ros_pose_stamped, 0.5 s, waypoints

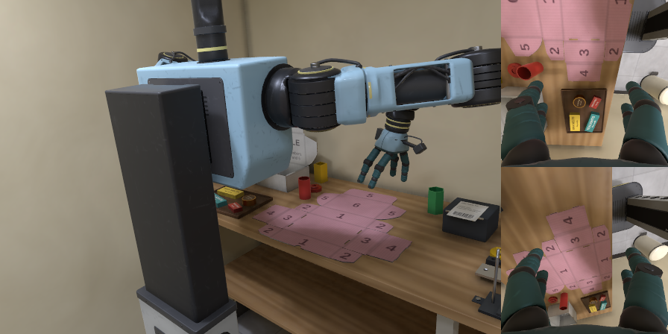R 452 -168 1022, -9 21 -97, -97 21 14, 112, tips 19 -66 131, 19 66 131, -19 66 131, -19 -66 131. L 470 245 1028, 0 0 -100, -100 -1 0, 112, tips 19 66 131, 19 -66 131, -19 -66 131, -19 66 131. Base. Camera -489 -631 1410, 66 68 -31, 69 -72 -10
right_pose: {position: {x: 0.4524, y: -0.1678, z: 1.0222}, orientation: {x: -0.617, y: 0.779, z: 0.112, w: 0.028}}
right_gripper: {position: 0.1117}
right_thumb: {thumb_x: 0.0186, thumb_y: -0.0659, thumb_z: 0.1311}
right_index: {index_x: 0.0186, index_y: 0.0657, index_z: 0.1312}
right_middle: {middle_x: -0.0186, middle_y: 0.0657, middle_z: 0.1312}
right_ring: {ring_x: -0.0186, ring_y: -0.0657, ring_z: 0.1312}
left_pose: {position: {x: 0.4698, y: 0.2447, z: 1.0281}, orientation: {x: 0.712, y: -0.703, z: -0.001, w: 0.001}}
left_gripper: {position: 0.1117}
left_thumb: {thumb_x: 0.0186, thumb_y: 0.0661, thumb_z: 0.1311}
left_index: {index_x: 0.0186, index_y: -0.0660, index_z: 0.1311}
left_middle: {middle_x: -0.0186, middle_y: -0.0660, middle_z: 0.1311}
left_ring: {ring_x: -0.0186, ring_y: 0.0661, ring_z: 0.1311}
base: {forward: 0.0000, left: 0.0000, turn_left: 0.000}

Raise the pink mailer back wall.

right_pose: {position: {x: 0.4745, y: -0.1548, z: 1.0268}, orientation: {x: -0.710, y: 0.704, z: -0.001, w: -0.001}}
left_pose: {position: {x: 0.4696, y: 0.2449, z: 1.0274}, orientation: {x: 0.711, y: -0.703, z: -0.001, w: 0.001}}
left_middle: {middle_x: -0.0186, middle_y: -0.0661, middle_z: 0.1310}
left_ring: {ring_x: -0.0186, ring_y: 0.0661, ring_z: 0.1310}
base: {forward: 0.0001, left: -0.0001, turn_left: 0.000}
